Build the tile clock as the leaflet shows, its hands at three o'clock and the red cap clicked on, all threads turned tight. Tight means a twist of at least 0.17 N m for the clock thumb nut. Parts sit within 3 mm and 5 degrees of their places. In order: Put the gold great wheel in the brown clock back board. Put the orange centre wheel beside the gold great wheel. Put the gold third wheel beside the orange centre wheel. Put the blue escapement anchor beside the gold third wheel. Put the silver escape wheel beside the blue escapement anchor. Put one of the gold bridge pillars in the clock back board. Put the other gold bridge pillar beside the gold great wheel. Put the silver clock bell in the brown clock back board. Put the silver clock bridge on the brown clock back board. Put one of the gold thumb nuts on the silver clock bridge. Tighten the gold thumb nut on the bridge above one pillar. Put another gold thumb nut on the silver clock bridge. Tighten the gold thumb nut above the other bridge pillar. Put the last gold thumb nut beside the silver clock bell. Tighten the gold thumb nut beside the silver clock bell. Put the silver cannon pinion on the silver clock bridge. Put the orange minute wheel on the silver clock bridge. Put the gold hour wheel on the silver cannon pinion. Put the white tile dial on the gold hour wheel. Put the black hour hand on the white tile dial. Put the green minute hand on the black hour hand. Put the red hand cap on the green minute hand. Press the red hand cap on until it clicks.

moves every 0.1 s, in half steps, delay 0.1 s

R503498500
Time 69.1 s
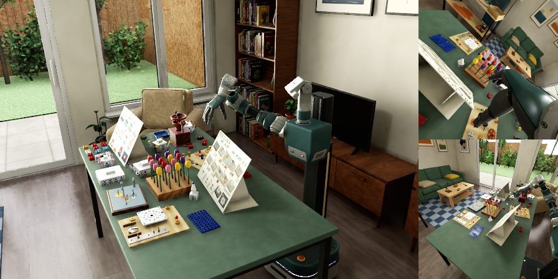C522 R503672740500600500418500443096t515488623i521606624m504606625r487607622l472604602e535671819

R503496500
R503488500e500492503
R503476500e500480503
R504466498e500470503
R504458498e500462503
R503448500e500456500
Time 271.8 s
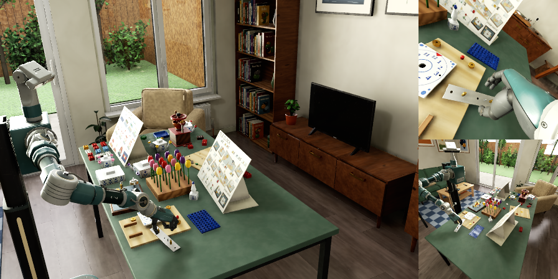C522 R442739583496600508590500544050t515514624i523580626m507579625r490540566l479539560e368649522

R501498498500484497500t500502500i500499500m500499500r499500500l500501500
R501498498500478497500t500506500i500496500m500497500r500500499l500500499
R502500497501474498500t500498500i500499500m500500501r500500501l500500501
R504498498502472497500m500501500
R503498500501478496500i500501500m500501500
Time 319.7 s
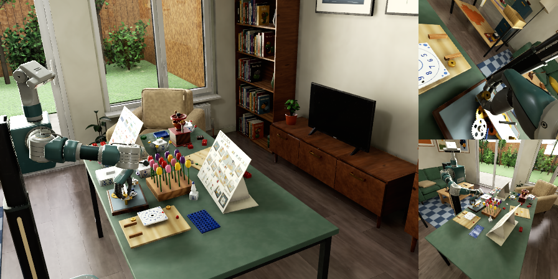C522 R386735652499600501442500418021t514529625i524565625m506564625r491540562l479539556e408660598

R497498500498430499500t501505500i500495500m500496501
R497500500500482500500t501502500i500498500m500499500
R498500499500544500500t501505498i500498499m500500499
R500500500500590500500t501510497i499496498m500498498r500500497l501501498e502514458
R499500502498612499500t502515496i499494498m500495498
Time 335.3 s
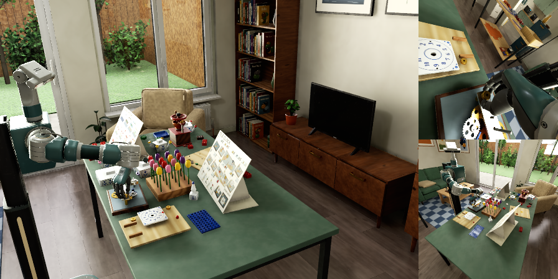C522 R386735652500600500451500413018t514530624i523563625m506562626r490540566l479539559e408661602

R497498500500616500500r500500497e497510417
R497498500500616500500r500500497l501500498
R497498500500616500500i499495499m499493497l501500498
R497498500500610500500t502510498i499496499m499495498e481500404
R497496500502570501500t501503499i500499499m500498499r500500501l500500501
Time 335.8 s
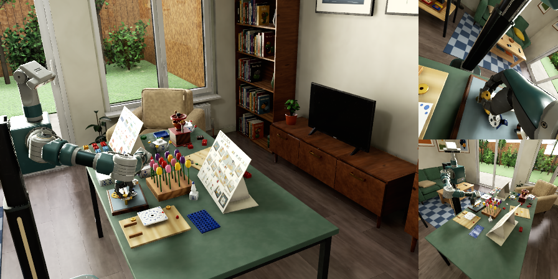C522 R387736652501600500400501498015t514531624i524561625m507561625r491540561l480539555e406664580

R496498502502518501500t500499500i500501500m501501500
R496500502500458500500t500498500i500501500m501501500
R496500502501412498500i500502500m500502500e517500577
R496500502501388498500
R497500500500382500500e512492598
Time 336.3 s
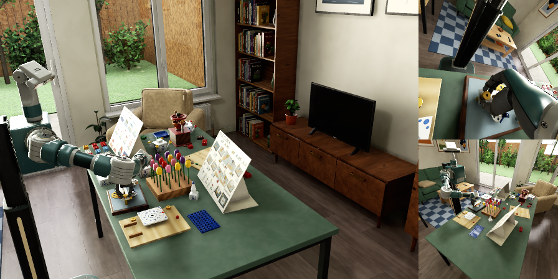C522 R386736651500600500400500498019t514529624i524563625m507563626r491540562l479539556e406664580

R498498499500382500500
R498498499501382498500
R497500498500382497500e500482573
R497500500500390497500t501502501i499499501m500497500r499500504l500500504
R499498502498430499500t501504501i499497501
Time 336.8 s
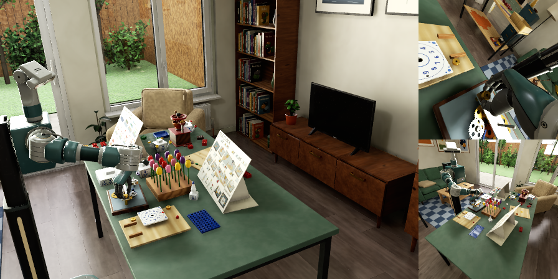C522 R386736651500600501451501413020t514529624i524564625m507564625r491540562l479539556e408661601

R497498500498482499500t501504500i500496500
R498500499500544500500t501505498i500499499m500497498r500501500l500500499
R499500502500590500500t501510496i499497498m499495497r500500497l500500497e502512455
R499500502499612502500t501508497i499498499m499497498
R497498500497616500500t502510497i499497499m500496498r500500497l501500497
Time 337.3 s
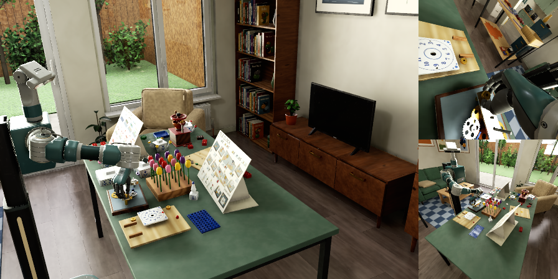C522 R386736652500600500451501413016t514531624i524563625m506561625r490540565l479539558e408661601

R497498500500618500500t502511497i499495498m500495498r500500497e496512414
R497498500500618500500t502512496l501501498
R497496500500618500500t502512497r500500497l500501498e486502400
R496496502500608500500i499495499l500500498
R496496502502570501500t503512497r500501497l500500498
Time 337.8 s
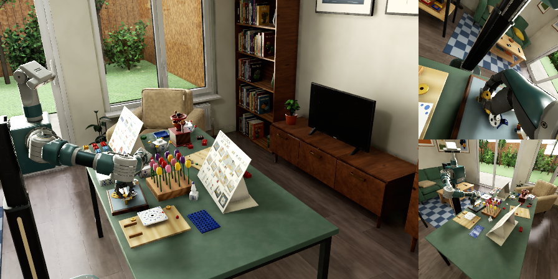C522 R387736651500600499400500498015t514532624i524563624m506561624r490540560l479540555e406664580

R496496502502528501500
Rt503513496i499494498m500494498r500501498l500501498
hold
Rt501510497i499495499m500496499r500501499
Rt500503500i500499500m500499500r500500501l500500501
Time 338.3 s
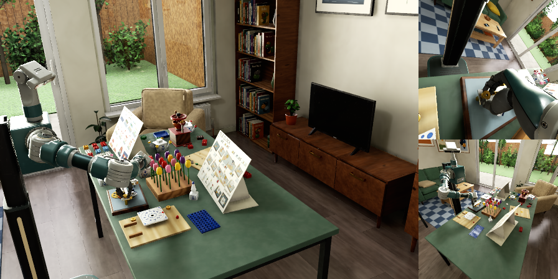C522 R387736652500600500404500529014t515532624i524562625m506560625r490541557l478541552e404664572

R494498501500490500500t500499500i500501500m500501500l500499501
R494500501501452498500t500499500i500502500m500502500e510500541
R497500500501410498500t500499500i500503500m500503500
R499500502500388500500i500501500e516498599
R497500500500384500500t499500499
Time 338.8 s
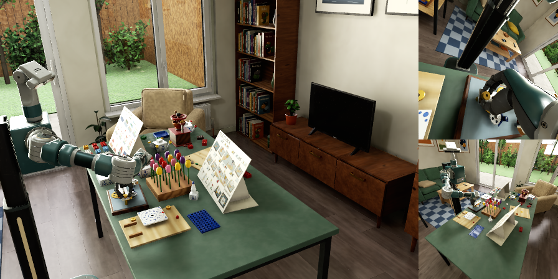C522 R386736652500600501401500487020t515529625i524565625m506563625r490541558l478540552e406664579

R497500500498384499500m500501500r500500501l501500501e508486591
R497500498500382497500t500499500m500501500r500500502l501499503
R498498499500382497500m500501500l500500502e500480573
R498500499500390500500t501502500i500498500m500498500r500500507l500499506
R499500502498432499500t501505500i500496500m500496500
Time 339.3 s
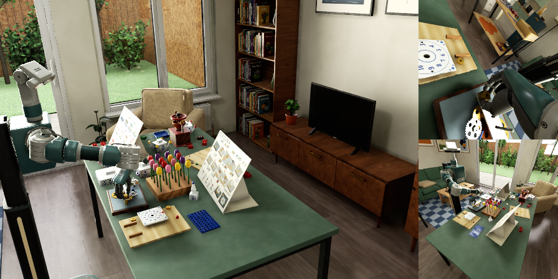C522 R386735651500600501461501408021t514528624i524564625m506565625r490541560l478539555e408661601

R497500500498482499500
R498500499498544499500t500505499i499499499m500499499
R499500502500590500500t501513496i499495498m500496497r500500497l501501498e502514455
R499500502500612500500t502517494i498493498m500494497
R497498500500616500500t504518493i498492497m500493497l501501497e500512427
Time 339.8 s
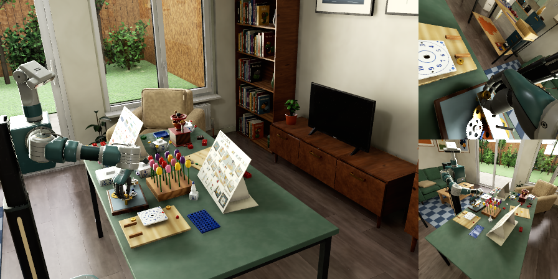C522 R387736652500600500442500418015t514532624i524563625m506562624r490541564l479539558e408661601

R496498499499618502500i498491497m500492497r500500497l501500497
R497498500499618502500t504519494i499490497e492506407
R497498500500616500500r499500497l500500498
R497496500500608500500t503514496i499493498m499494498r500500498
R494496501502570501500t501505498i499498499m500498499r500500501l500500501
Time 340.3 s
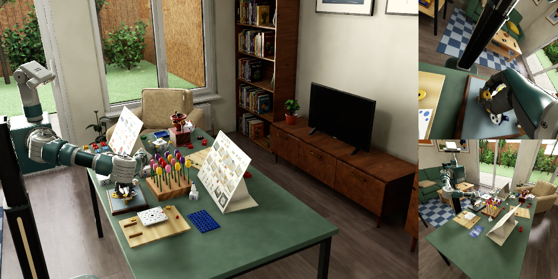C522 R387736651501600499400501507014t514533624i524562625m507561624r490541560l479540555e406664580

R494498501502520501500t500499500i499501500m500500499
R496498502500458500500t501499500i499502500m500501500e510498538
R496498502501412498500t501499500m500501500
R496500502501388498500i500501500e517494597
R497500500500384500500t499501499
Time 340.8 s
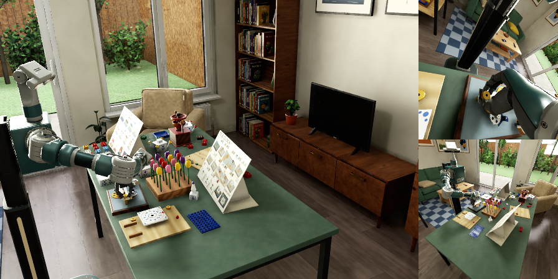C522 R386736652500600500401500487019t515529624i523564625m506562624r490541561l479539556e406664580

R498500499500384500500i500499500e508486591
R497500498500384500500
R497500500501384498500
R497500500500392497500t500498501m500502501r500500505l500500504e498484559
R497498500500430497500t501501500m500500501
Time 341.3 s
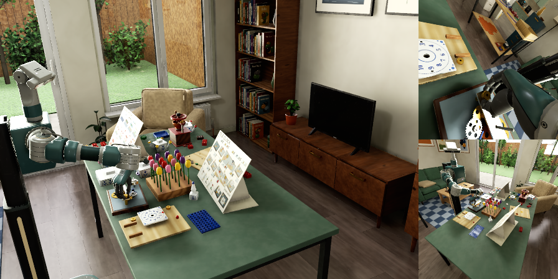C522 R386736652499600501460500408019t514529623i523563625m506563624r490540562l479539556e408662601

R499500502498482499500t502509498i500496499m500496499r500500501l500500501
R499500502500544500500t502518495i499492498m500492497r500500497l500500497
R499500502500590500500t502515496
R498500499500612500500t502511497r500500497e501516435
R498498499499616502500t503513496i499491497m499493497r500500497l501501498
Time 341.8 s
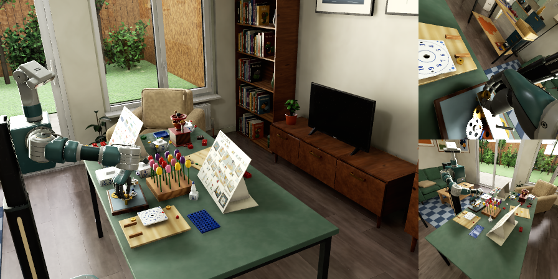C522 R386736652500600500442500419014t514533623i524563625m507561624r491540562l479539556e408662601

R497498500499616502500t503516495l501501498e497510417
R497498500500616500500t504518494i498490497m499492497r499500497l501501498
R497498500500618500500l500500498e485506402
R497498500500610500500t504518494i498490497r500501497l500500498
R496498502502570501500r500501498l500500498
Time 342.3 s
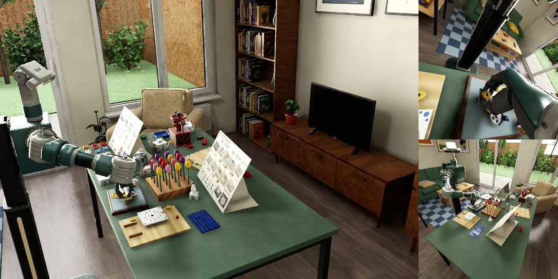C522 R387736651500600499400500508014t514533623i524562625m505560624r490540558l479540553e406664580

R496498502502528501500
hold
Rt505519494i498490497r500501499l500501499
Rt503514496i498492498m500495498
Rt501505498i499497499m500498499
R496498502500492500500t500499500i500501500m500501500r500499501l500499501
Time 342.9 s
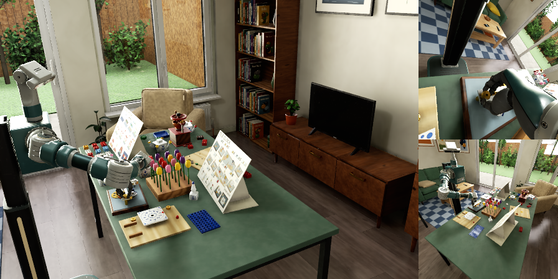C522 R387736651500600500404500529014t514532624i524562625m505560624r490542556l478541551e404665571

R496498502501452498500t500499500m500502500e512496542
R497500500501410498500t500499500i500502500m500502500
R497500500500388497500m500502500e517494597
R497500500498384499500
R497500500498384499500e507488588
